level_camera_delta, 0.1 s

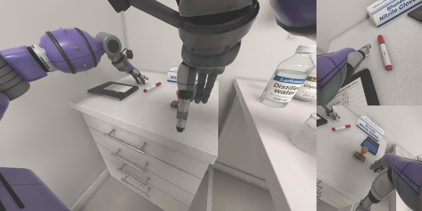R 64 124 188, -2 100 -3, 44 3 90, 96, tips 15 -12 123, 21 106 124, 4 106 125, -13 107 122. L -118 214 506, 5 99 -11, -35 -9 -93, 24, tips 55 -103 75, 25 -131 109, 4 -154 102, -16 -132 109. Camera 1093, 0 53 85, 100 0 0

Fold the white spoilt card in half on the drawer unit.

R500500500500500500500 L499509497506500506499i500501501m501501501r500501501
